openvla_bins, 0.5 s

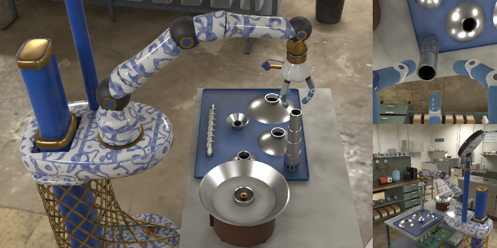R 340 -81 1686, 6 77 64, 70 -49 52, 55, tips 0 -36 146, 30 18 146, -31 18 146. Base. Camera 2123, -6 -76 -64

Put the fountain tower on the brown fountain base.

137 162 140 127 129 127 100 128 128 128 128 128 128 128 128 128 128 128 128
